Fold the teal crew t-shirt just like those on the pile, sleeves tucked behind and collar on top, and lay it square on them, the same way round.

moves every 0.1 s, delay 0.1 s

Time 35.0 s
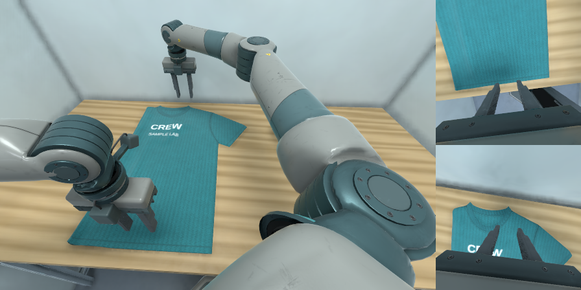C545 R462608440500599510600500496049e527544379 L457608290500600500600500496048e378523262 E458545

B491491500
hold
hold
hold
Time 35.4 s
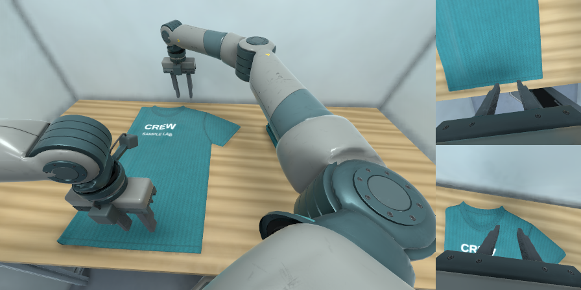C545 R462608440501599510600500496049e528544379 L457608290500600500600500496048e379523262 E458545

R503498498
hold
hold
hold
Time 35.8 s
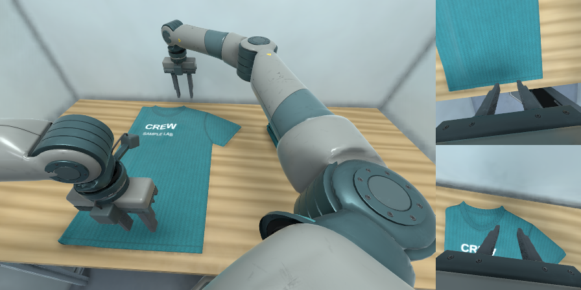C545 R463608440501599510600500496049e529544379 L457608290500600500600500496048e379523262 E458545

hold
R502502498 L501503498
R504506498 L504507498
R507514498499500500500 L507515498
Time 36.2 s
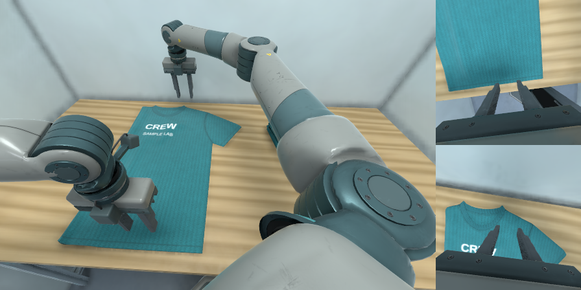C545 R463609440501599510600500496049e530544380 L458609290500600500600500496048e380524263 E458545

R509520498 L509521499
R510525498498500500500 L510526499
R511527498 L511529498
R512529498498499500500 L511530498
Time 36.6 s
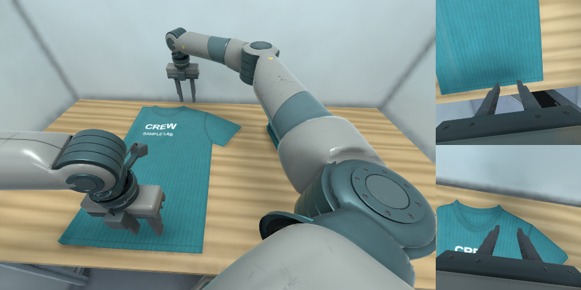C545 R466616440501600509600499496049e532548380 L460616290500600500600500496048e382529267 E458545

R512528498498499501500 L512530498
R512528498 L512529498
R511526498498500500500 L512528498
R509522498 L509523498
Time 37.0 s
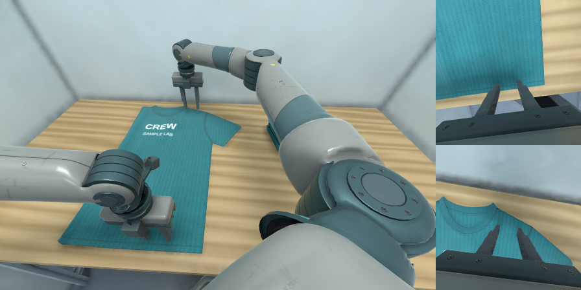C545 R470626440500600507600500497049e535553380 L464626290500600500600500496048e385536272 E458545

R507516498499500500500 L507517498
R504509498 L503509498500499500500
L502504498
R501500498
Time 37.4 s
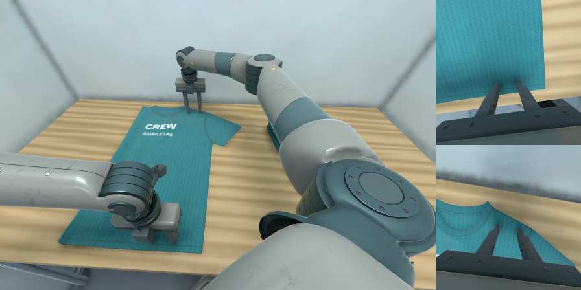C545 R471630440500600505600500497049e536555380 L466630290500600500600500497048e386540274 E458545

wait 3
L500499499
R501498499
hold
hold
R501499499 L500500499
R501500499 L500501499
R500501499 L500502499
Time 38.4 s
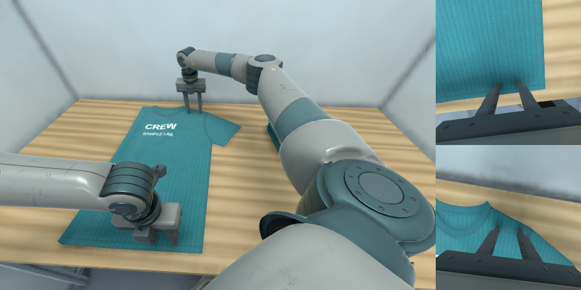C545 R472630440500600505600500497049e536555380 L466631290500600500600500497048e386540274 E458545

R500502499 L500502499
R500503499 L500503498
R500503499 L500503498
R500503499 L500503498
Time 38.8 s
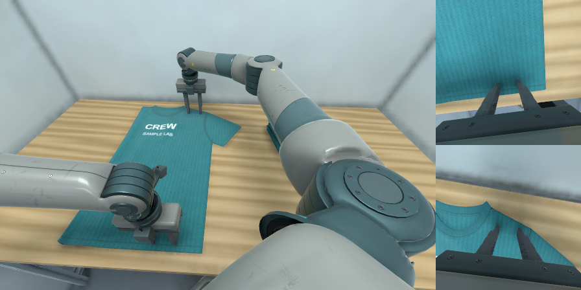C545 R472632440500600505600500497049e536556380 L466632290500600500600500497048e386541274 E458545

R500503498 L500502499
L500502499
R500503499
hold
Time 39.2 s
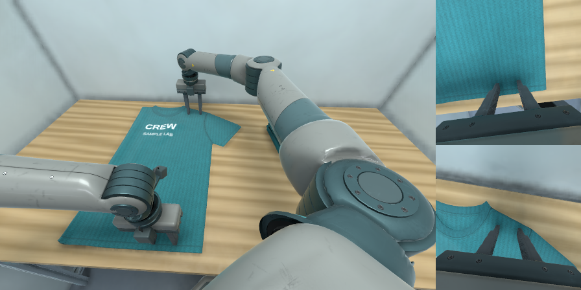C545 R472632440500600506600500497049e536556381 L466632290500600500600500497048e386541274 E458545

hold
hold
R500503499500500500494 L499502499500500500495
R498503499 L498502499
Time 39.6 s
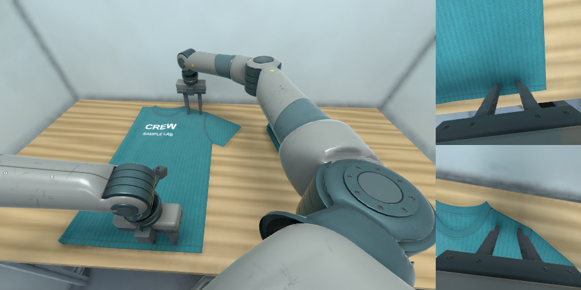C545 R472632441500600505600500497049e535556381 L466632290500600500600500497047e386541274 E458545

R497502499500500500490 L497502499500500500495
R496502498 L496502499
R496502498500500500497 L495501499500500500495
R495502498 L495502499
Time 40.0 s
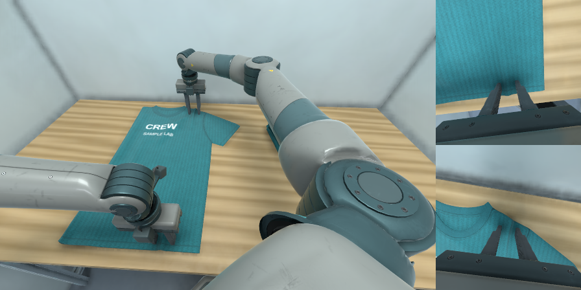C545 R471632441500600505600500497035e534556381 L465632290500600500600500497034e385541274 E458545

R496502499500500500494 L495502499500500500495
R495502499 L495502499
R496502499501500500495 L495502499500500500495
R495502499 L495501499
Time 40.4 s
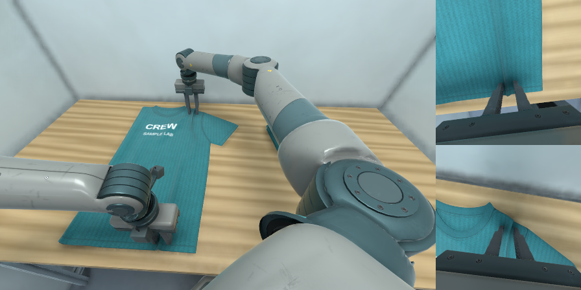C545 R470632441500600505600500496024e533556380 L464632290500600500600500497024e384541273 E458545

R496502499501500500495 L495502499500500500495
R495502498 L495502499
R496502498500500500495 L495502499500500500494
R495502498 L495502499
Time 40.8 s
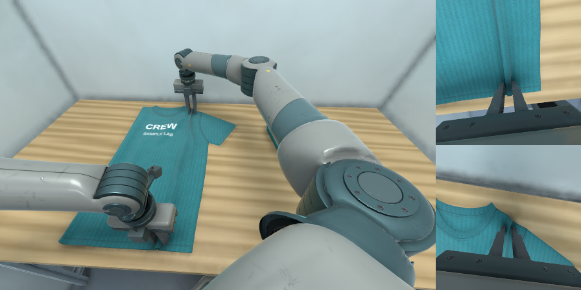C545 R468632441500600506600500496014e532556380 L463632290500600500600500497013e383541272 E458545

R496503499500500500495 L495502499500500500496
R495502499 L495502499
R496502499500499500497 L495502499500500500497
R495503499 L495502499
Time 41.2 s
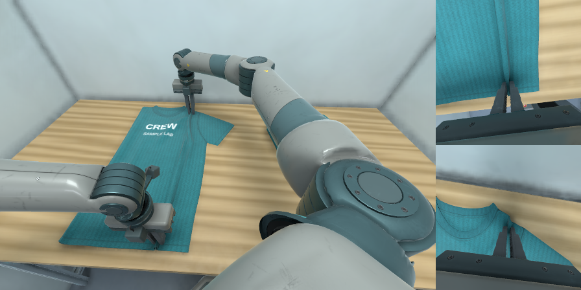C545 R467632441500600505600500496004e530557380 L461632290500600500600500497004e382541271 E458545

R496502498 L495502499
hold
hold
hold
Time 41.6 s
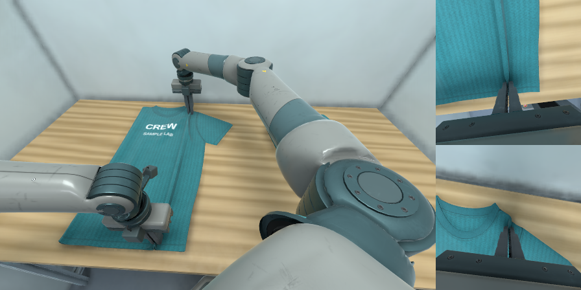C545 R466632441500600505600500497004e529557380 L460632290501600500600499497004e381541270 E458545

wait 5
R499503499 L499501498
hold
R499502498 L499502499
hold
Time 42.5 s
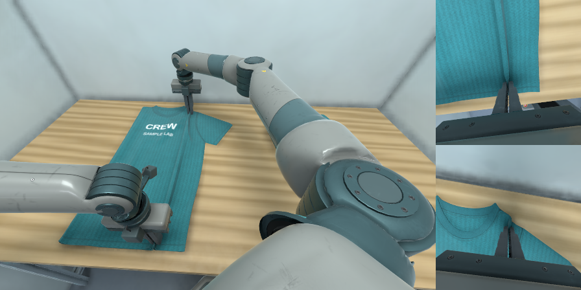C545 R466632441500600505600500497004e529557380 L460632290501600500600499497004e381541270 E458545

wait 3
R500503498
hold
R500502498
hold
hold
R500503498
hold
R500502498
hold
hold
R500503498
hold
hold
R500502498
hold
hold
R500503498
hold
hold
R500502498
hold
hold
R500503498
hold
hold
R500502498
hold
hold
R500503498
hold
hold
R500502498
hold
hold
R500503498
hold
hold
R500502498
hold
hold
R499500498 L499499499500500501500
R498498499500501500500 L497497499
R496494499 L496493499499500502500
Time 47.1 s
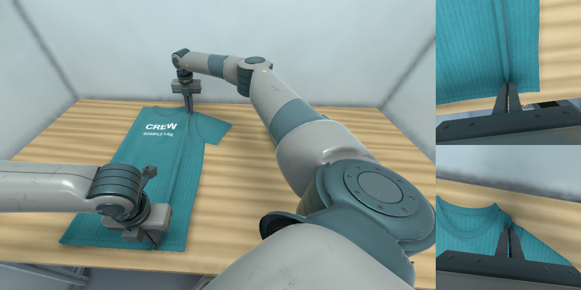C545 R466632441500600505600500497004e529556380 L460632290500600500600500497004e381541270 E458545

R494489499501500502500 L494488499
R491483499502500503500 L492483499500500502500
R489479499503500504500 L489480499
R486477499503500504500 L486478499500500502500
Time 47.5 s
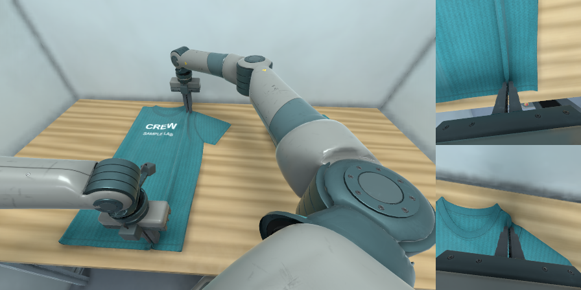C545 R464629441498600506600502496004e530555380 L458628290498600499600502497004e381537268 E458545

R483476499503500505500 L482476500500500502500
R479475499503500506500 L479475500500500503500
R477473500503500508500 L477474500500500503500
R475473500504500508500 L476474500500500503500
